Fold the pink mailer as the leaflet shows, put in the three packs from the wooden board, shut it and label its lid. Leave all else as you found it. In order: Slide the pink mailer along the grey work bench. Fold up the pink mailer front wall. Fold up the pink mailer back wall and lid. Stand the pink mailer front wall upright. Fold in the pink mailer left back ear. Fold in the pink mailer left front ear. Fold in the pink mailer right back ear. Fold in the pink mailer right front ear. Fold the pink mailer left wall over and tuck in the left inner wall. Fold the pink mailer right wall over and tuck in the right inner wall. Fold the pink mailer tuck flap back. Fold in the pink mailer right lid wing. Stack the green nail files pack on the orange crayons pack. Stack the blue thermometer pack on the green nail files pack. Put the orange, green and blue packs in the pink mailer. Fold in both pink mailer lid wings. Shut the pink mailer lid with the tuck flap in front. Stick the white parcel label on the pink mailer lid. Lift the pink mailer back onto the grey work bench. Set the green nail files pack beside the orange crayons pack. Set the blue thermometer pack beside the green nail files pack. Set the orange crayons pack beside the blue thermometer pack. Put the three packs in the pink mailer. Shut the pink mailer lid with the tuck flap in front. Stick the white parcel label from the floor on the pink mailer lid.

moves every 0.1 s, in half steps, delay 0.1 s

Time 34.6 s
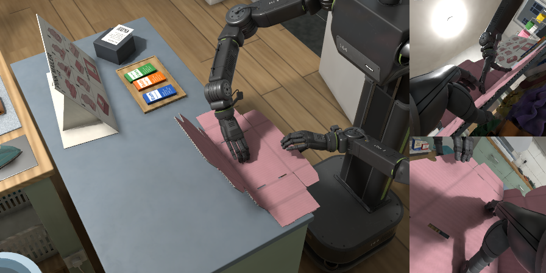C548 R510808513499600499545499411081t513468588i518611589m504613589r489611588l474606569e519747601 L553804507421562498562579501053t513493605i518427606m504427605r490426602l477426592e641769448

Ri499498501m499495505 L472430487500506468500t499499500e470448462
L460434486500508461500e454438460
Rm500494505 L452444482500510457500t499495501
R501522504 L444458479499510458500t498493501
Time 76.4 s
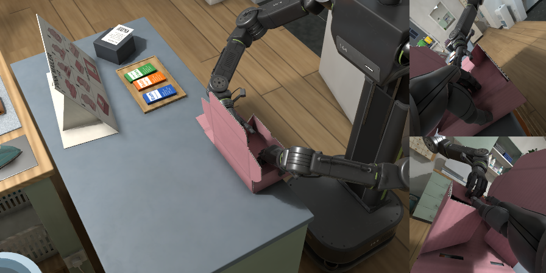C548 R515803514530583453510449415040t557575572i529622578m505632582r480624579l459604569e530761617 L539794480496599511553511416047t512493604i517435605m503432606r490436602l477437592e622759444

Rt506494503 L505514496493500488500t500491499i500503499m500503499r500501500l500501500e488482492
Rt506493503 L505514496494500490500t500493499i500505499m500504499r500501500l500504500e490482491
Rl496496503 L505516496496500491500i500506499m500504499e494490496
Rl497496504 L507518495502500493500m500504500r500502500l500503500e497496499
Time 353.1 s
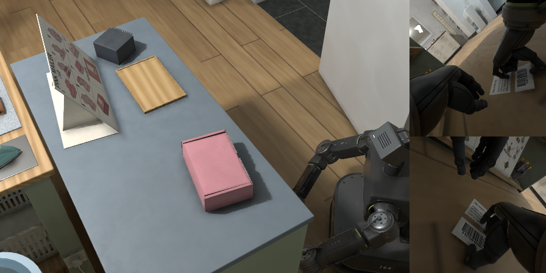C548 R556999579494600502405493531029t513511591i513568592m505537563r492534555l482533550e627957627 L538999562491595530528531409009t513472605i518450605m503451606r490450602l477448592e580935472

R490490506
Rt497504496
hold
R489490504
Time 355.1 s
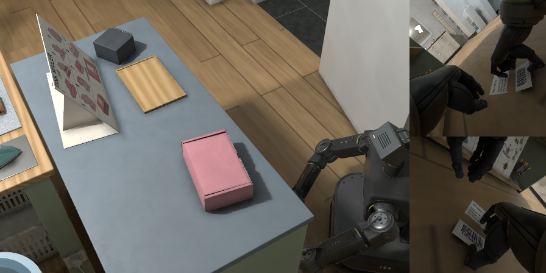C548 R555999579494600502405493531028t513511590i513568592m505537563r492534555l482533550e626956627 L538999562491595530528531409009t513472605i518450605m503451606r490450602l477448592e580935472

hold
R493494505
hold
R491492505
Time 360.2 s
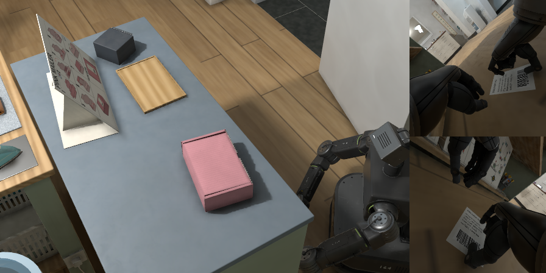C548 R554999579469594510410467529027t513512590i513568592m505537563r492534555l482533550e630959627 L538999562491595530528531409009t513472605i518450605m503451606r490450602l477448592e580935472

R497474499511500539500e528524489
R500482500509500529500e524522489
R500490500
hold
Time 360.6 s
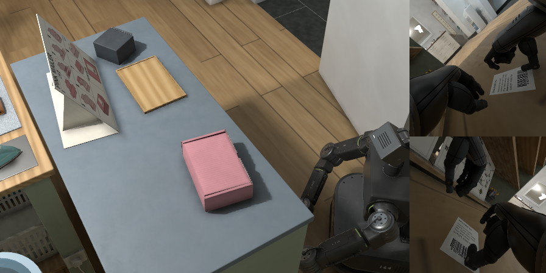C548 R553999579451586516418449526028t513511590i513568592m505537563r492534555l482533550e634962625 L538999562491595530528531409009t513472605i518450605m503451606r490450602l477448592e580935472

hold
hold
R503506503497500486500
R508512505491500471500
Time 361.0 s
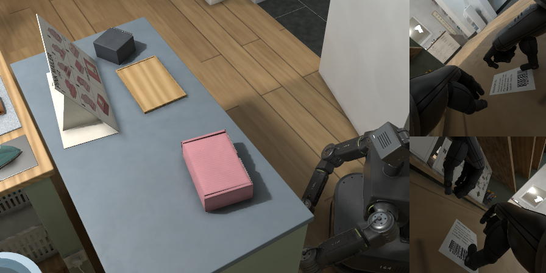C548 R553999579450585516419447526028t513511590i513568592m505537563r492534555l482533550e634962625 L538999562491595530528531409009t513472605i518450605m503451606r490450602l477448592e580935472

R511516506487500462500
R511518506486500458500
R510520505486500458500
R510520505486500458500
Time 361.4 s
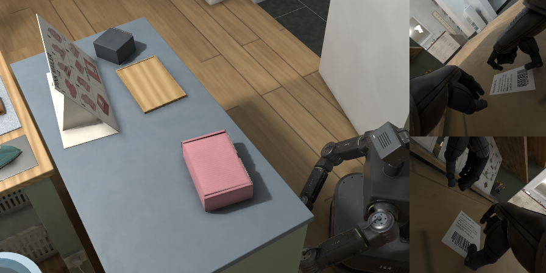C548 R555999580466593511411465529028t513511590i513568592m505537563r492534555l482533550e634961627 L538999562491595530528531409009t513472605i518450605m503451606r490450602l477448592e580935472

R508520503487498462500
R505520502490498469500e484486502
R503520501494500479500
R500516500
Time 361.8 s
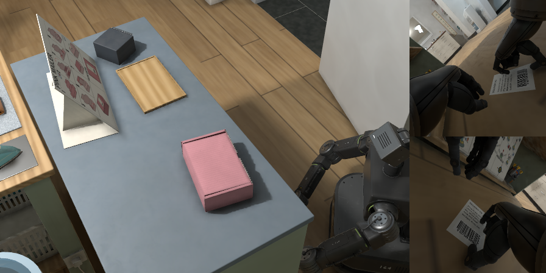C548 R557999580489599503405489530028t513511590i513568592m505537563r492534555l482533550e631959628 L538999562491595530528531409009t513472605i518450605m503451606r490450602l477448592e580935472

R499510503498500494500
R494504502
R493502503
R491502504
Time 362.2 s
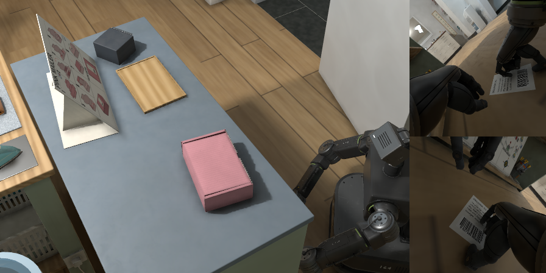C548 R557999580493600502405493530029t513511590i513568592m505537563r492534555l482533550e630958628 L538999562491595530528531409009t513472605i518450605m503451606r490450602l477448592e580935472

R491502504
R491502504
R493502503
Rt501501500
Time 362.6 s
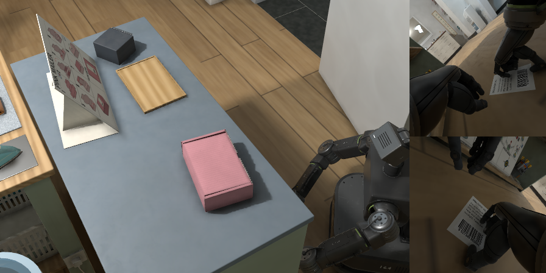C548 R556999581494600501405494530030t513509591i513568592m505537563r492534555l482533550e630958627 L538999562491595530528531409009t513472605i518450605m503451606r490450602l477448592e580935472

R494502502
Rt501502500
Rt501503500
hold
Rt501504499
R494502502t500504499
R494500502t500505499
R493496503
Rt501506499
R493496503t501506498
hold
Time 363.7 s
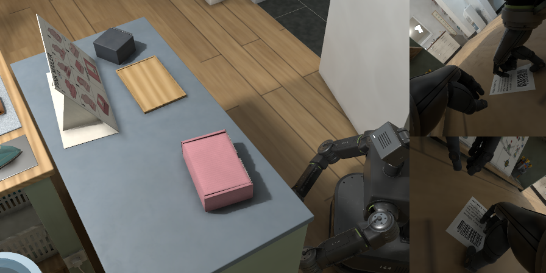C548 R556999581494600501405494530031t513509592i513568592m505537563r492534555l482533550e629958627 L538999562491595530528531409009t513472605i518450605m503451606r490450602l477448592e580935472

Rt500507497
hold
Rt500508497
Rt500508496
R493496503
R493494503
R493492503
R492490501t499507495
hold
R490490502
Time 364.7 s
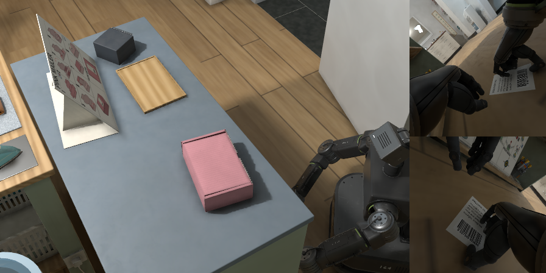C548 R555999581493600502405493530025t513515589i513568592m505537563r492534555l482533550e629958628 L538999562491595530528531409009t513472605i518450605m503451606r490450602l477448592e580935472

Rt500496501
Rt500493503
hold
hold
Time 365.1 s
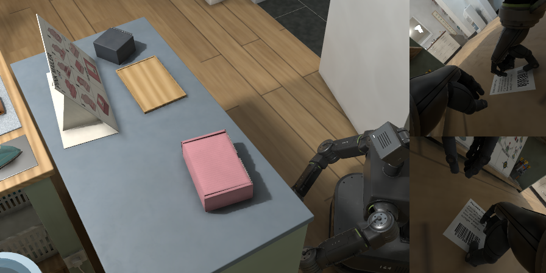C548 R555999581493600501405493530027t513513590i513568592m505537563r492534555l482533550e629958628 L538999562491595530528531409009t513472605i518450605m503451606r490450602l477448592e580935472

R507500497
R514502497
R516506496
R514508497
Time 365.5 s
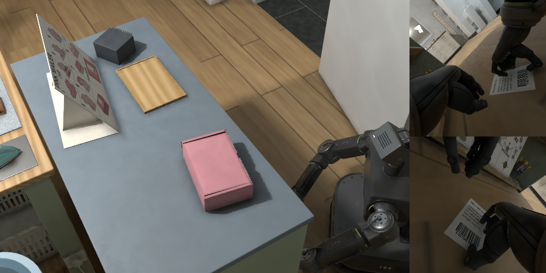C548 R556999581493600501405493530029t513511591i513568592m505537563r492534555l482533550e630958628 L538999562491595530528531409009t513472605i518450605m503451606r490450602l477448592e580935472

R510508498
R506508498
R498506501
R494502502
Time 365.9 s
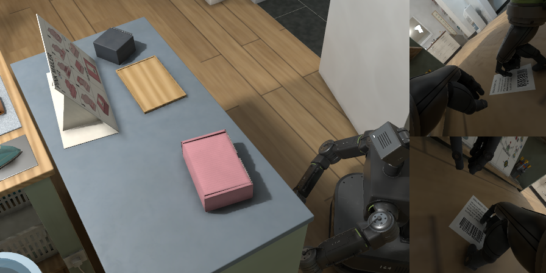C548 R558999580493600502405493530029t513511591i513568592m505537563r492534555l482533550e631959628 L538999562491595530528531409009t513472605i518450605m503451606r490450602l477448592e580935472

R491502504
R489502504
R489502504
R491502504
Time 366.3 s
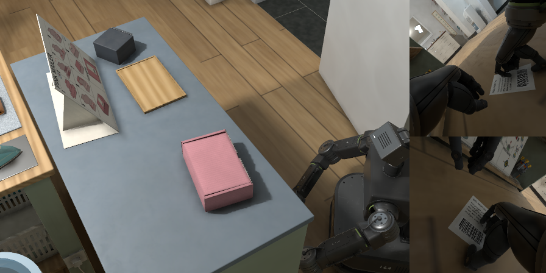C548 R556999581494600501405493530029t512510591i513568592m505537563r492534555l482533550e630959627 L538999562491595530528531409009t513472605i518450605m503451606r490450602l477448592e580935472

R493502503
Rt500501499
hold
Rt500502499
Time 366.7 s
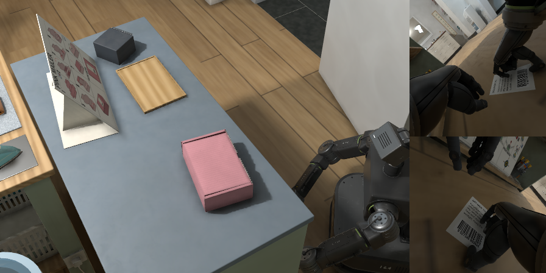C548 R556999581494600501405494530030t512509591i513568592m505537563r492534555l482533550e630958627 L538999562491595530528531409009t513472605i518450605m503451606r490450602l477448592e580935472

Rt501502499
hold
R496502501501500504500t501503499
R496500501504500509500
R498496501506500515500
R498492501506500521500t501504499e507506502
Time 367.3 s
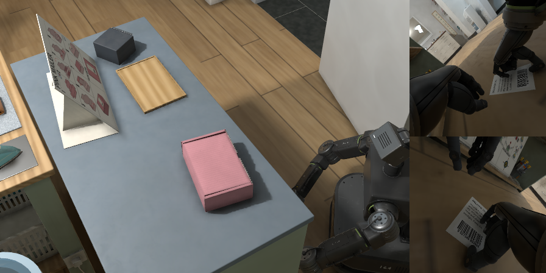C548 R556999581491600502405491530030t512509591i513568592m505537563r492534555l482533550e631959627 L538999562491595530528531409009t513472605i518450605m503451606r490450602l477448592e580935472

R498490501508502525500e509506501
R498490501508502527500
R498490501507500523500
R496492501504500516500t501504498
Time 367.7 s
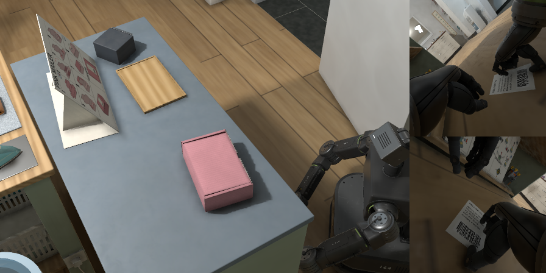C548 R556999581479597507407477530030t513509591i513568592m505537563r492534555l482533550e632960627 L538999562491595530528531409009t513472605i518450605m503451606r490450602l477448592e580935472

hold
Rt500499500
hold
Rt499497501
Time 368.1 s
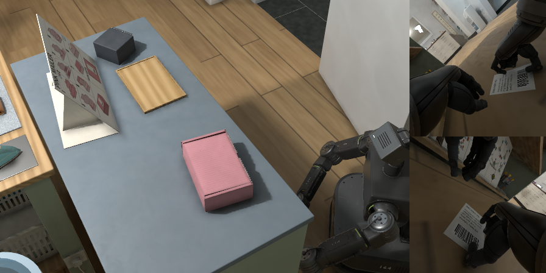C548 R555999581474596508408473529028t513512590i513568592m505537563r492534555l482533550e633960627 L538999562491595530528531409009t513472605i518450605m503451606r490450602l477448592e580935472

R501500497499500498500
R502502495496500491500t500499500
R505504492495500481500
R508504488492500473500
R508506486491500471500
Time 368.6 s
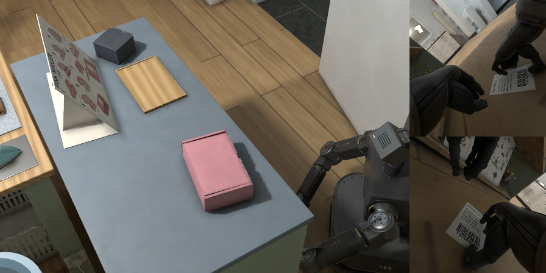C548 R556999580480598506407479530029t513510591i513568592m505537563r492534555l482533550e632960627 L538999562491595530528531409009t513472605i518450605m503451606r490450602l477448592e580935472

R506508489493500477500
R503508492496500484500
R499504498
R496502501
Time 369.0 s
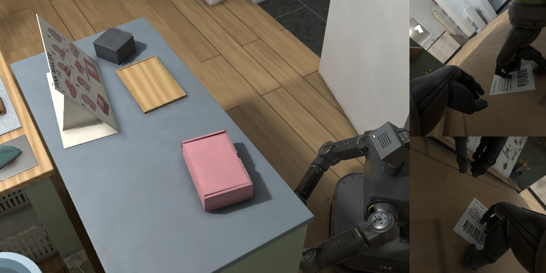C548 R557999578493600502405492531029t513511591i513568592m505537563r492534555l482533550e630959626 L538999562491595530528531409009t513472605i518450605m503451606r490450602l477448592e580935472

R494502502
R493502503
R493502503
R493502503
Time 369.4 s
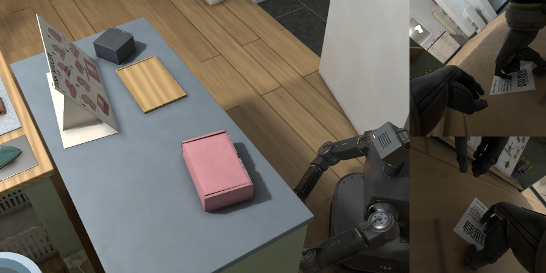C548 R556999578494600502405494531029t513510591i513568592m505537563r492534555l482533550e630959626 L538999562491595530528531409009t513472605i518450605m503451606r490450602l477448592e580935472

R493502503
R493502503
hold
hold
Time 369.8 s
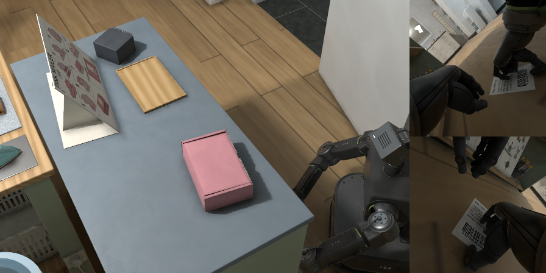C548 R555999579494600502405494531030t513509591i513568592m505537563r492534555l482533550e629959625 L538999562491595530528531409009t513472605i518450605m503451606r490450602l477448592e580935472

Rt500502500
Rt500503500
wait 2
R497502503t500504499
R495500504
R495498504
R493496503t500505499
hold
Rt499506498
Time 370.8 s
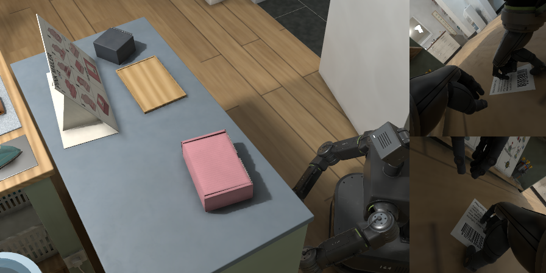C548 R555999579494600502405494530031t513509592i513568592m505537563r492534555l482533550e629959625 L538999562491595530528531409009t513472605i518450605m503451606r490450602l477448592e580935472

Rt499506497
hold
Rt499507497
Rt499507497
Rt499507496
R493496505
hold
R493494505t499507496
Rt499507495
R493494503
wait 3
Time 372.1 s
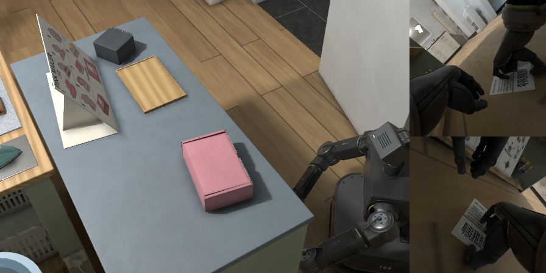C548 R556999579494600502405494530029t513510592i513568592m505537563r492534555l482533550e629959626 L538999562491595530528531409009t513472605i518450605m503451606r490450602l477448592e580935472

R491492504t499507494
hold
R491490504t499506494
hold
hold
